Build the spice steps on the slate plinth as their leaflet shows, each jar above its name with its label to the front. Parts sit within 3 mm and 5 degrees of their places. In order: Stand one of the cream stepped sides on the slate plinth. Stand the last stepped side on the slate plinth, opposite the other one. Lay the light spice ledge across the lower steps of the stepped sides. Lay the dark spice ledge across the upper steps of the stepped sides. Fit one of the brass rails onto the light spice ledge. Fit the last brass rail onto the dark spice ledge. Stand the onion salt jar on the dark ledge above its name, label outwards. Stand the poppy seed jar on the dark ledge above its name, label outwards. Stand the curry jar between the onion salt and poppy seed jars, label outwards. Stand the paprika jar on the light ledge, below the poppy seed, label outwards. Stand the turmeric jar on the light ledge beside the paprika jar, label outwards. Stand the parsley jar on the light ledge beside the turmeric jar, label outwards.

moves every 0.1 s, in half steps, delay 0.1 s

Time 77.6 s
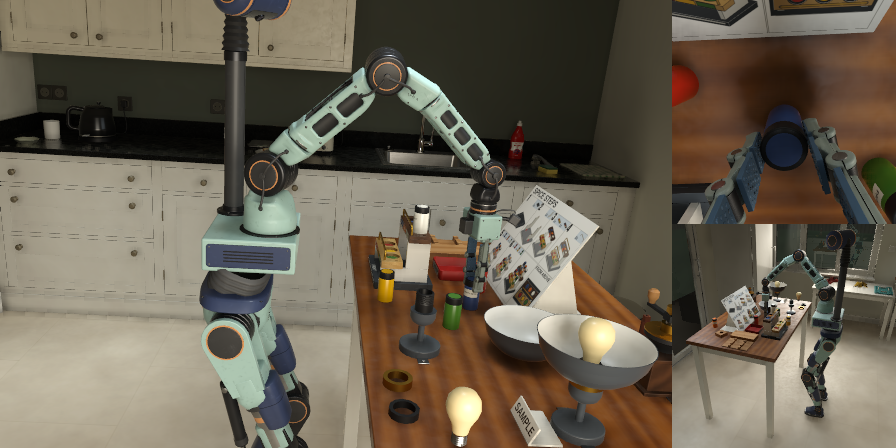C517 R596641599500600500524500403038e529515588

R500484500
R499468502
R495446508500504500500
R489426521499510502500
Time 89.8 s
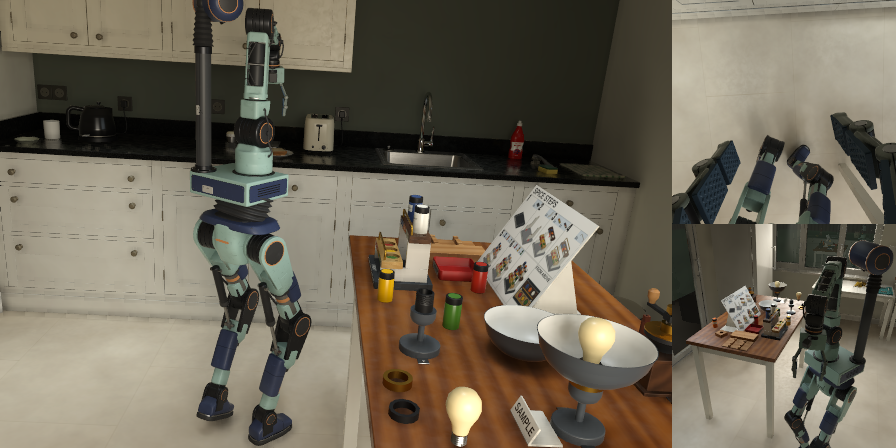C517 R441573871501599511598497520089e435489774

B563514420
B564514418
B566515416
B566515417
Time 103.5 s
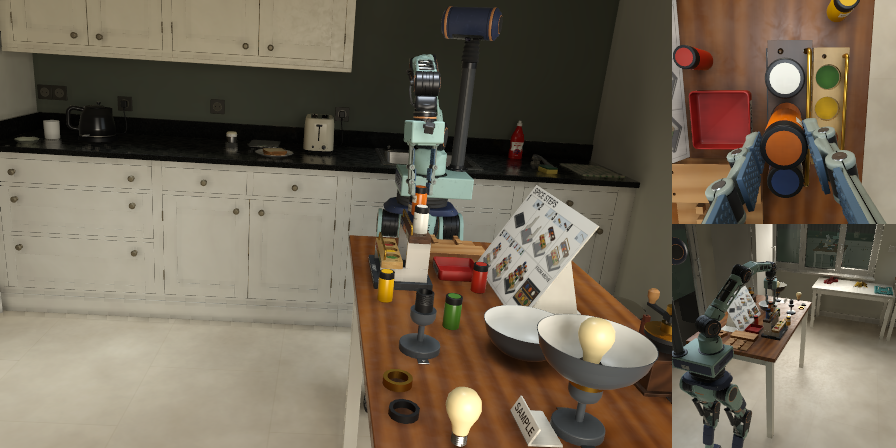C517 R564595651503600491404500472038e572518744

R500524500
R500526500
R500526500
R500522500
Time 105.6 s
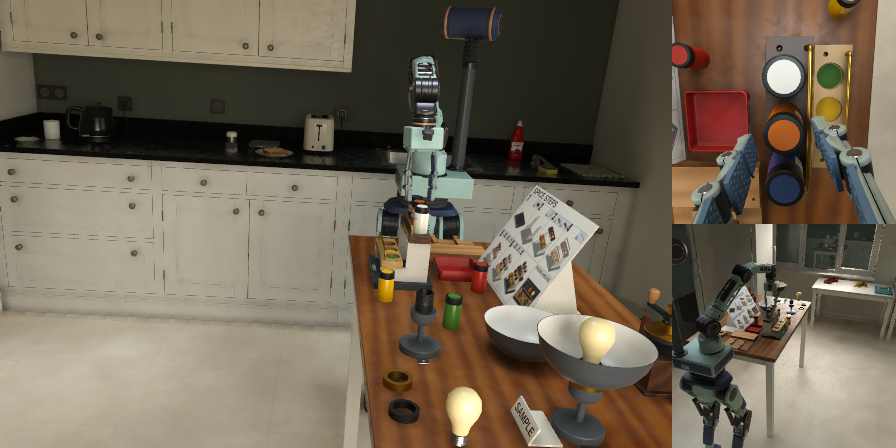C517 R564597652503600491404500473059e572517745

R465454601499524502500
R459460614499526502500
R458462620499528502500
R455464620499528502500
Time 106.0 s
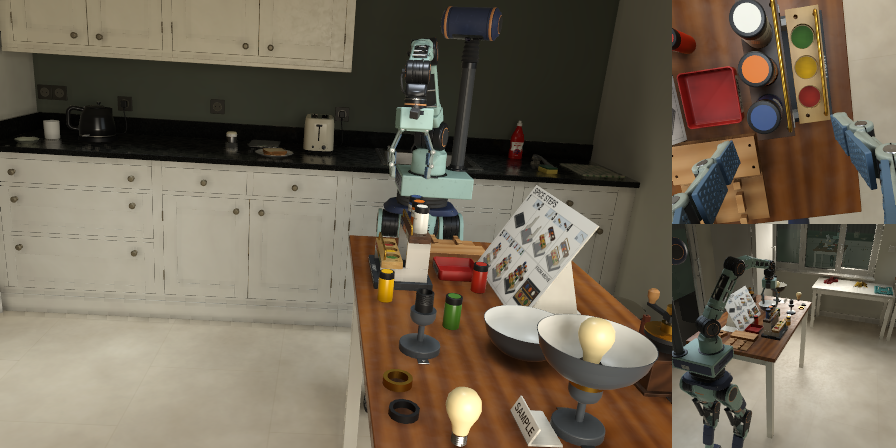C517 R557587672500599489401499489089e574502764

R455462623502528501500
R458464620502528501500
R458466611502526501500
R464470595502522501500
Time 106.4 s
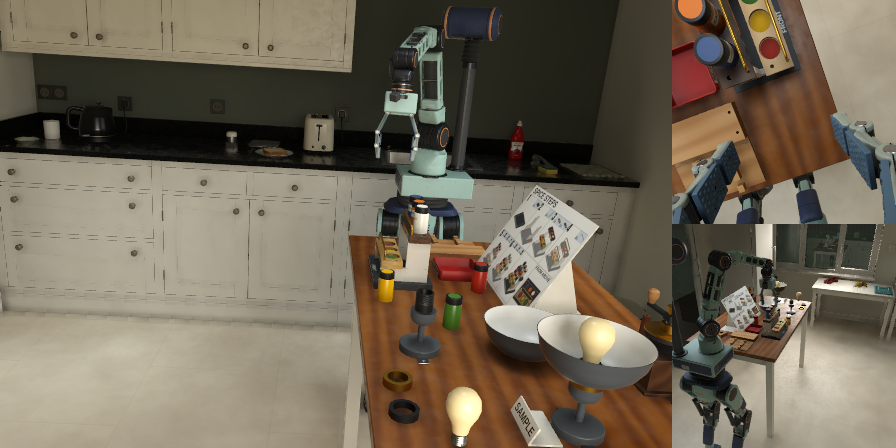C517 R548579698497599488401498510089e582492786

R471478572502516501500
R482486548502512501500
R490492527
R495496511
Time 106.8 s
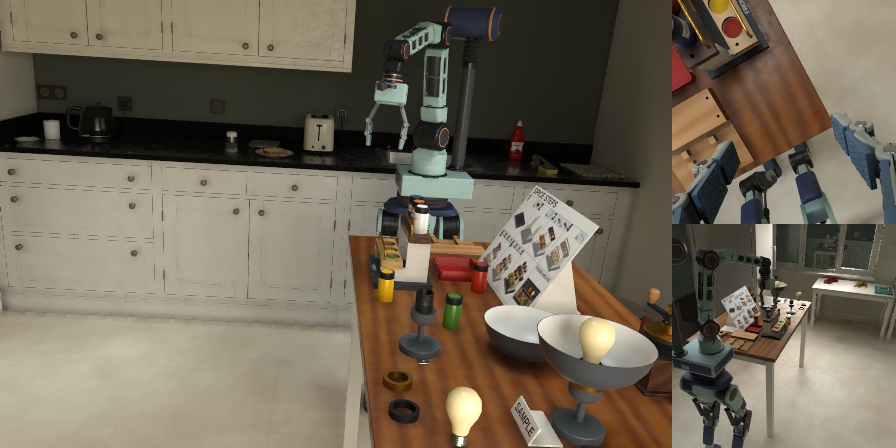C517 R543574714495599488403498523089e589489798

R499500502502502501500
hold
hold
hold
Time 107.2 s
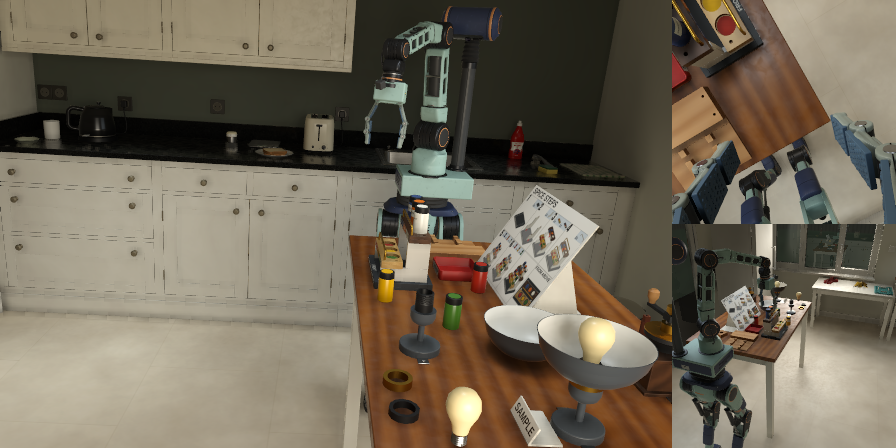C517 R542573716494599489403497525089e590489799

hold
B500498501
B499495503
B498492506
B497490507
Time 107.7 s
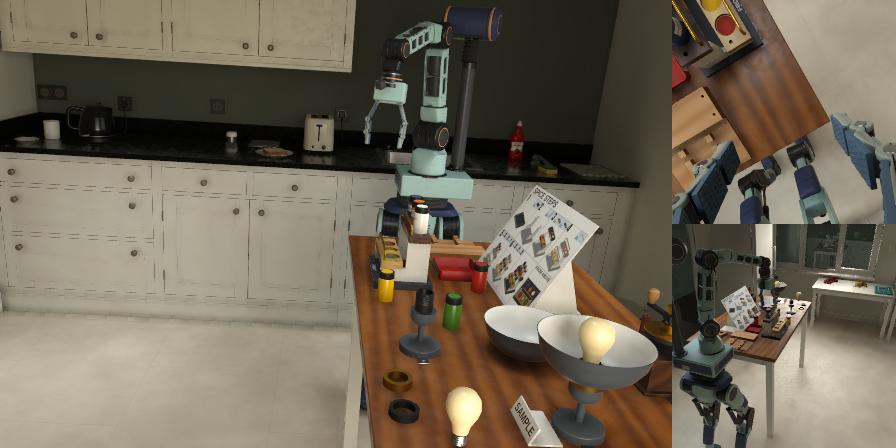C517 R542573716494599489403497524089e589489799

B497487509
B497484511
B497482512
B496480513
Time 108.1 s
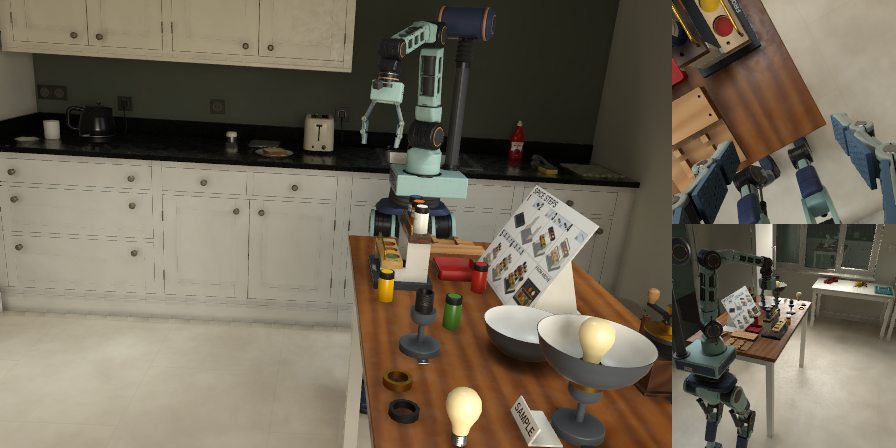C517 R539573716494599489402497522089e584489800

B495478515
B494476517
B494474519
B494472520
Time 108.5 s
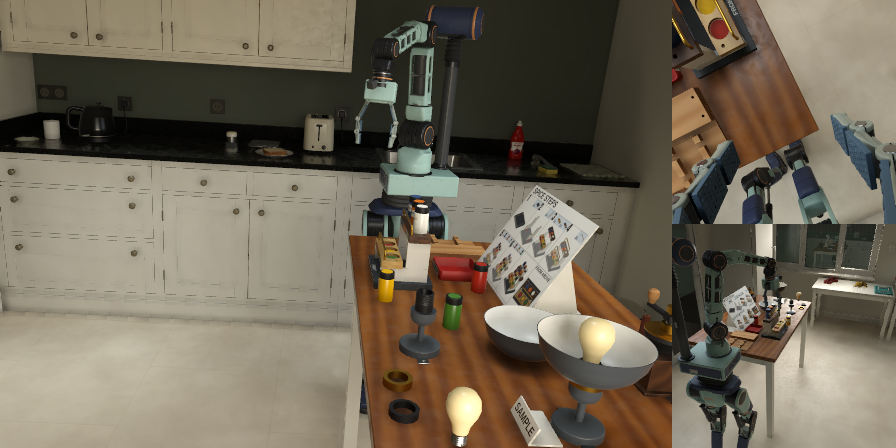C517 R534573715495599488402497517089e575489801

B494470520
B494468521
B493466523
B493465524
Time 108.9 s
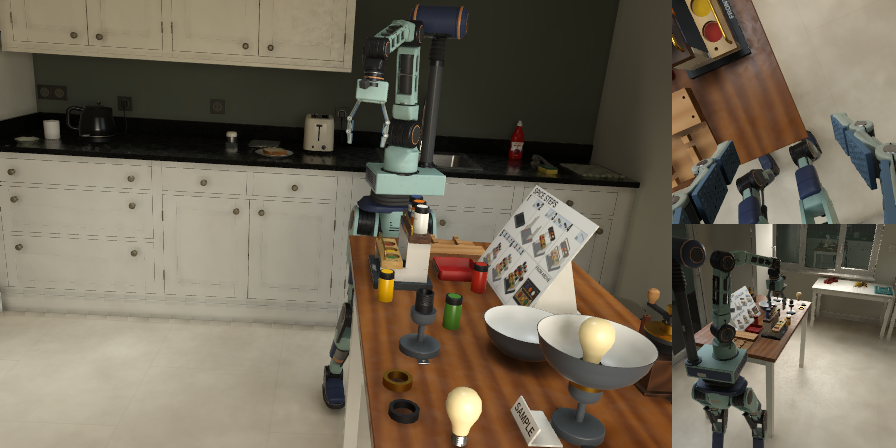C517 R527573714495599488401497511089e563489802

B492464525
R498500499 B492463526
B492462526
B493461526
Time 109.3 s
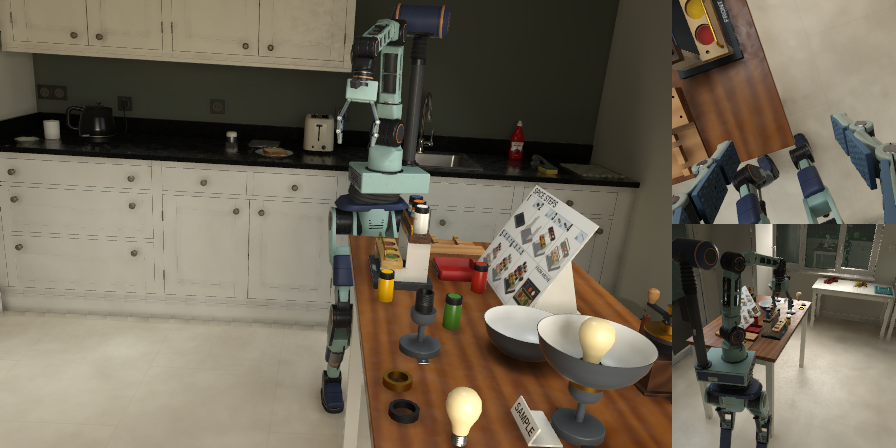C517 R519573712496599488400497504089e548489803

B492460527
B492460528
B492460528
B492460528
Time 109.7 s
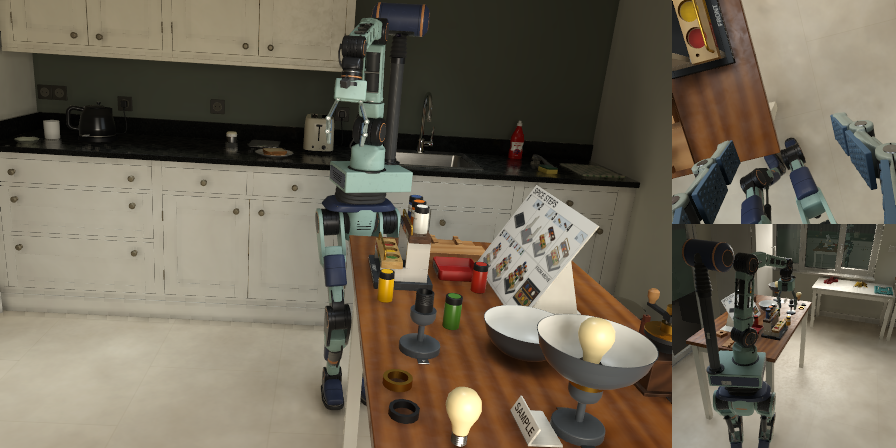C517 R510573709497599488400497496089e532489802

B492460527
B492460527
B492460527
B492460527
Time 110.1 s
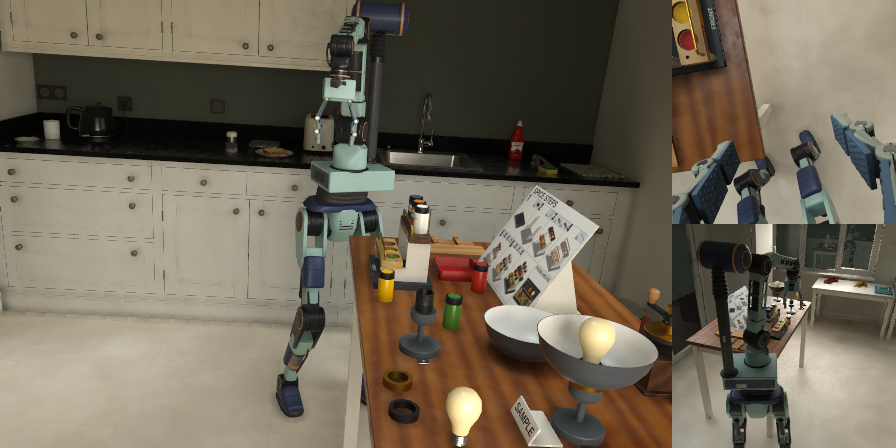C517 R502573705498599487401497487089e516489800

B492462527
B492463526
B492464525
B493465523
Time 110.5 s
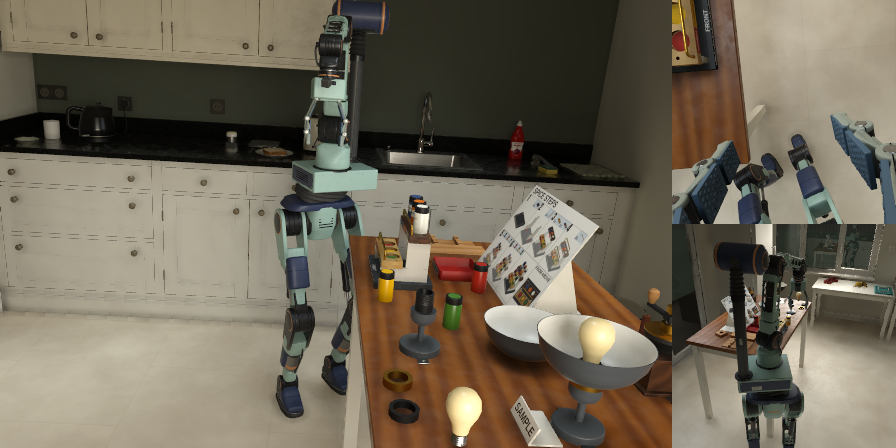C517 R495573701499599487402497479089e500489796

B493466523
B494468522
B494470521
B494471520
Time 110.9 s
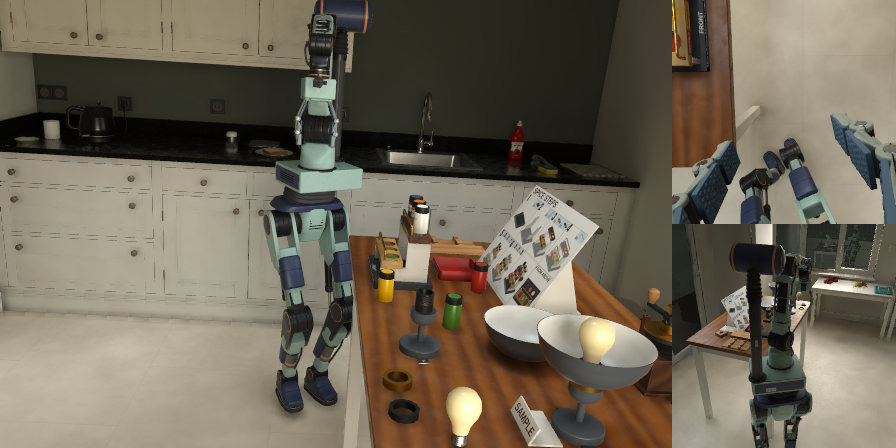C517 R488573697500599487404497473089e487489792

B494473519
B495475517
B495478515
B495480514
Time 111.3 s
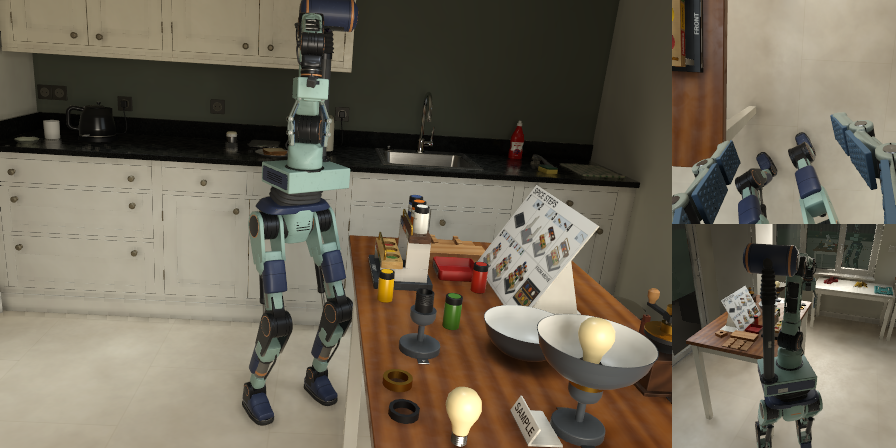C517 R483573693501599487406497467089e476489788

B496482513
B497484511
B497487509
B498489507
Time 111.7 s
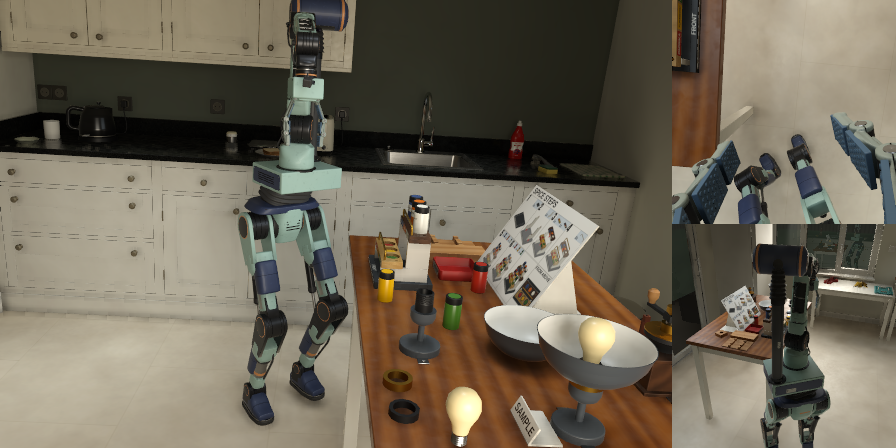C517 R479573691502599487407497463089e469489786

B498492506
B499495504
B499497502
B500498501
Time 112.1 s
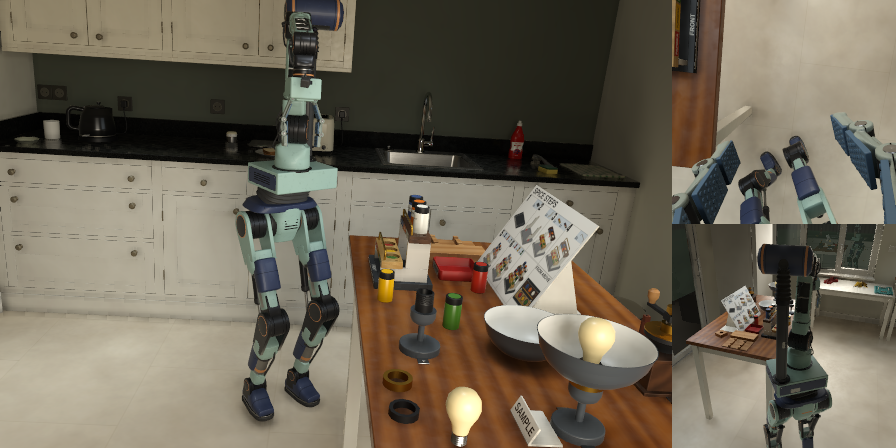C517 R478573689502599488408497462089e466489784

B501497504
B503493510
B505489516
B507486521
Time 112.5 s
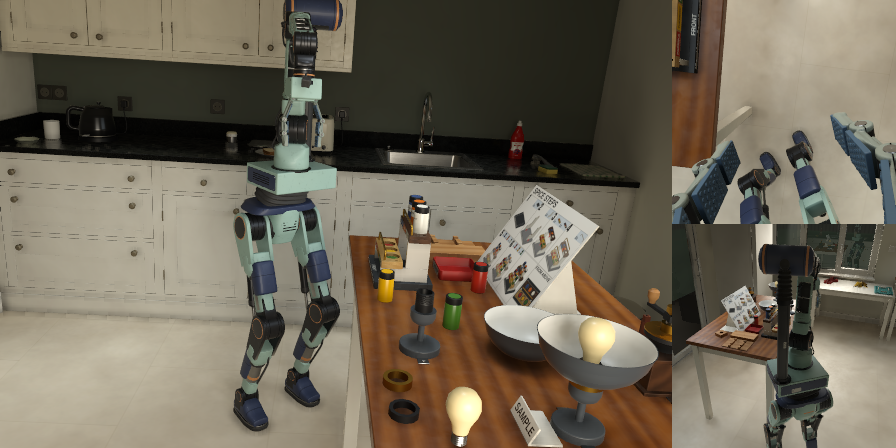C517 R479573689502599487408497460089e465489783

B508483526
B509480530
B510477534
B512474539
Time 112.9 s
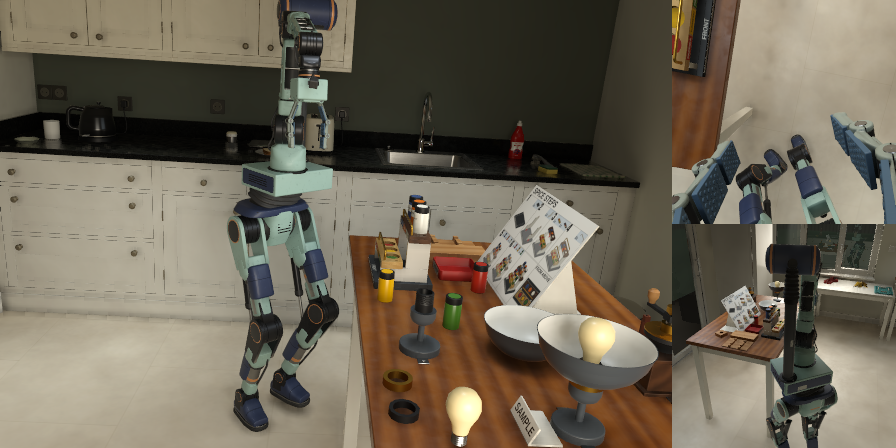C517 R484573683503599488411497454089e463489776

B514472543
B515470546
B515468549
B516466551
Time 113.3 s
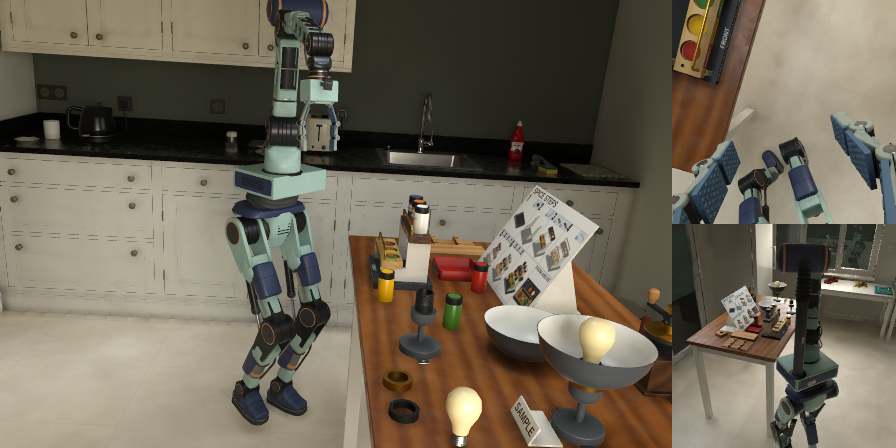C517 R493573675504599488418497443089e461489765

B518464554
B518463556
B518463557
B519462558
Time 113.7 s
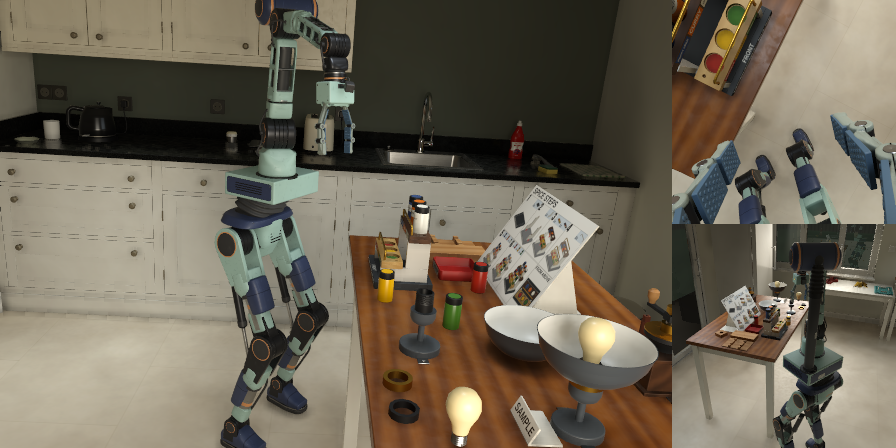C517 R505573666506599489428497430089e459489750

B519462558
B519462558
B519463557
B518464555
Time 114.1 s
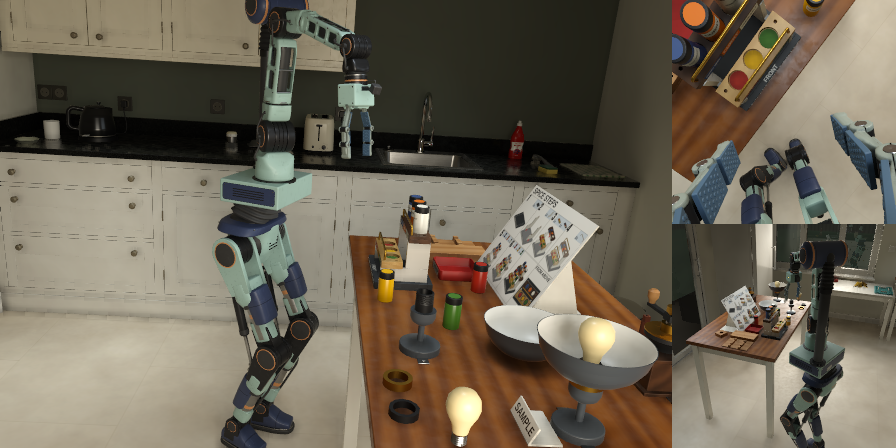C517 R521573659508599490442497419089e461489733

B517465554
B516466552
B515468549
B515469546
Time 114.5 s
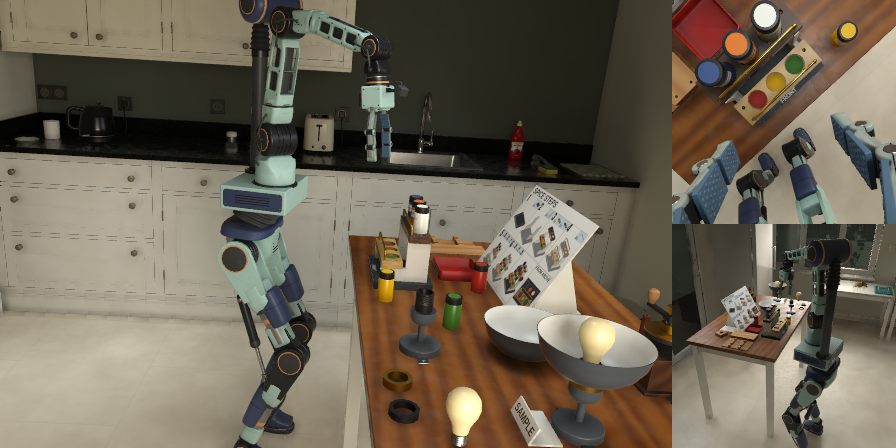C517 R536573655510599492456497410089e464489719

B514472542
B512474539
B510477534
B509480530
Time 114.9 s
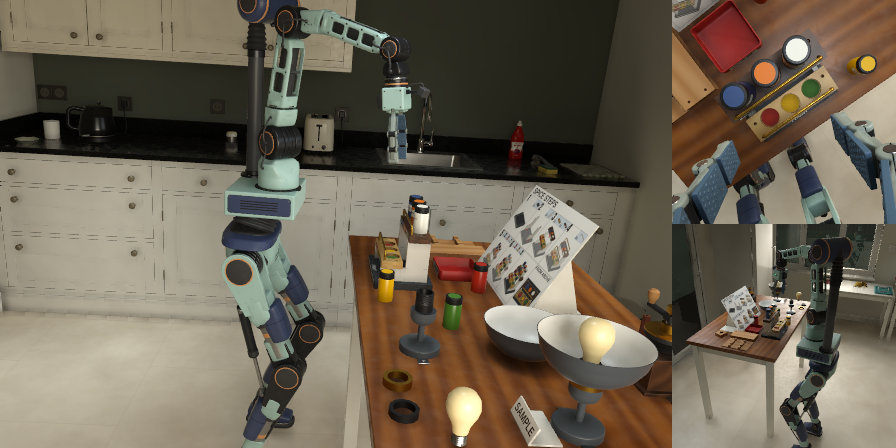C517 R548573654510599493468497405089e469489707

B508484525
B506487520
B504490515
B503494510
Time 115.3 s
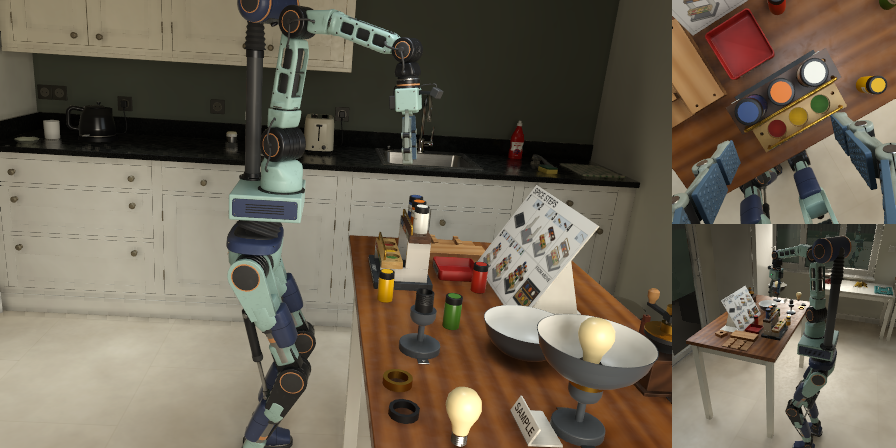C517 R556573654511599494476497403089e473489701

B501497504
hold
hold
hold
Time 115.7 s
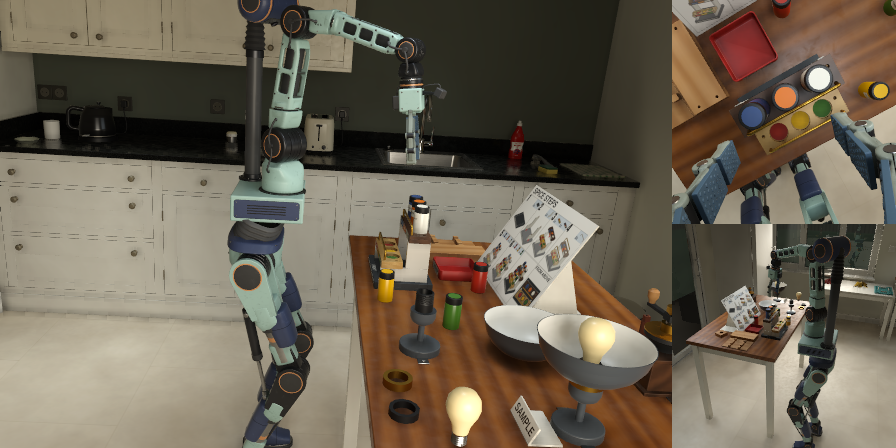C517 R557573654511599494477497403089e474489700

hold
R507504497500508500474
R513510494500518500500
R525520490502532501500
